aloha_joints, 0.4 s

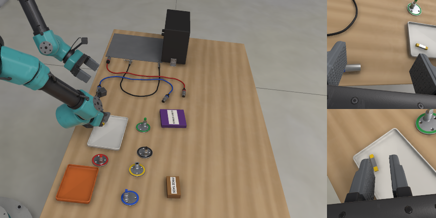R joints -2 39 104 92 22 44, 648 -84 85, 56 62 -55, 73 -68 -2, 25. L joints -14 28 129 8 -32 156, 604 141 135, 80 -31 -51, -34 -94 5, 94. Camera 636 -1131 949, 18 77 -62, 98 -16 9
[-0.238, 0.491, 2.254, 0.136, -0.553, 2.729, 1.00, -0.030, 0.677, 1.819, 1.603, 0.388, 0.769, 0.27]

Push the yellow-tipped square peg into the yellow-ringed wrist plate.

[-0.237, 0.490, 2.254, 0.133, -0.553, 2.731, 1.00, -0.084, 0.778, 1.724, 1.330, 0.456, 0.927, 0.27]
